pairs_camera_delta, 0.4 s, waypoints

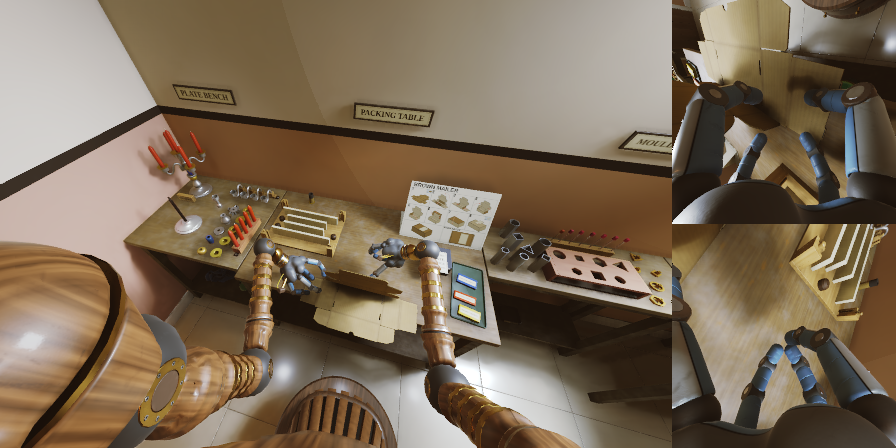R 179 142 1052, -55 15 82, 44 -78 44, 146, tips 0 -151 153, 15 0 179, 0 15 179, -15 0 179. L -96 266 1008, 66 60 45, -66 75 -4, 85, tips 0 51 178, 54 0 179, 0 -53 179, -50 0 179. Base. Camera 1754, 0 -66 -75

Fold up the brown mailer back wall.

R: position x=-73 y=+18 z=+9 rotation rx=+0.8 ry=+6.1 rz=-11.1 grip=+1 thumb thumb_x=+0 thumb_y=-1 thumb_z=-1 index index_x=+0 index_y=+0 index_z=+1 middle middle_x=+0 middle_y=+0 middle_z=+0 ring ring_x=+0 ring_y=+0 ring_z=+0 | L: position x=+3 y=+11 z=+8 rotation rx=+0.4 ry=+0.7 rz=-1.6 grip=+21 thumb thumb_x=+0 thumb_y=+21 thumb_z=+4 index index_x=+0 index_y=+0 index_z=+0 middle middle_x=+0 middle_y=+0 middle_z=+0 ring ring_x=-19 ring_y=+9 ring_z=+1 | base forward=+0 left=+0 turn_left=+0.0
